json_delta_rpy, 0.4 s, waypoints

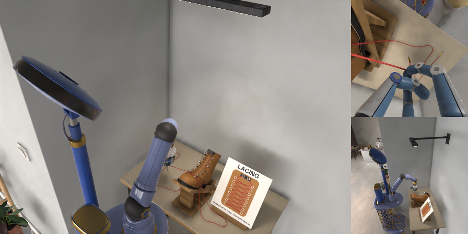R 466 164 986, -1 0 -100, 3 100 0, 10, tips 0 27 98, 6 -1 134, -6 -2 133. Base. Camera -470 -597 2174, 65 50 -57, 62 -78 2

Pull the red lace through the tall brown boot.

{"arm": {"position": {"x": 31.1, "y": 66.5, "z": -41.2}, "rotation": {"roll": 0.2, "pitch": -0.7, "yaw": -6.8}, "grip": 0.05, "thumb": {"thumb_x": 0.0, "thumb_y": 0.8, "thumb_z": 1.0}, "index": {"index_x": -9.8, "index_y": -1.5, "index_z": -6.9}, "middle": {"middle_x": 8.5, "middle_y": -0.2, "middle_z": -4.9}}}
